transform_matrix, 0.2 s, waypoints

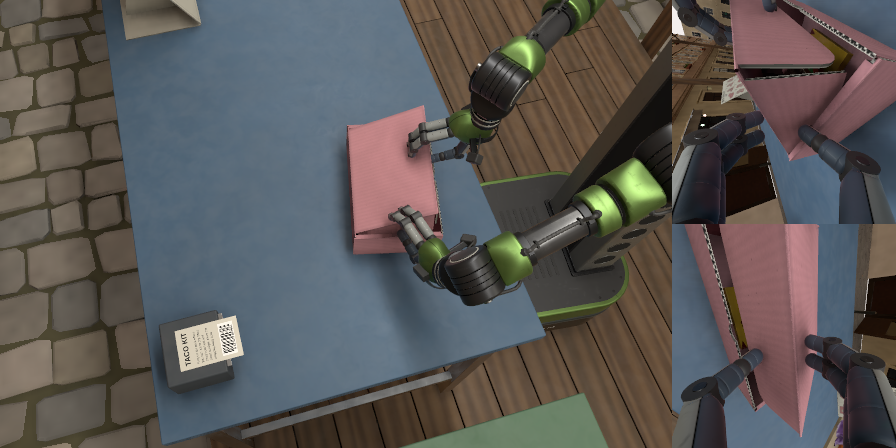R 487 23 137, 67 -9 -74, 74 -10 67, 46, tips 0 -32 145, 12 31 147, -12 31 147. L 564 166 117, 33 -86 -38, -14 36 -92, 36, tips 0 24 144, 12 -30 147, -12 -28 146. Base. Camera 767 598 1105, -7 -42 -90, -99 17 0
right matrix: 0.132 0.735 0.665 0.487 0.991 -0.097 -0.089 0.023 -0.001 0.671 -0.742 0.137; gripper: 0.046; thumb: 0.000 -0.032 0.145; index: 0.012 0.031 0.147; middle: -0.012 0.031 0.147
left matrix: -0.935 -0.136 0.329 0.564 -0.356 0.359 -0.863 0.166 -0.001 -0.923 -0.384 0.117; gripper: 0.036; thumb: 0.000 0.024 0.144; index: 0.012 -0.030 0.147; middle: -0.012 -0.028 0.146
base: 0.000 0.000 0.000

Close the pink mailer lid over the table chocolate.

right matrix: 0.132 0.759 0.637 0.483 0.991 -0.099 -0.086 0.025 -0.003 0.643 -0.766 0.124; thumb: 0.000 -0.032 0.146
left matrix: -0.935 -0.134 0.327 0.564 -0.354 0.357 -0.864 0.165 -0.001 -0.924 -0.382 0.114; gripper: 0.048; thumb: 0.000 0.035 0.146; index: 0.012 -0.031 0.147; middle: -0.012 -0.031 0.146
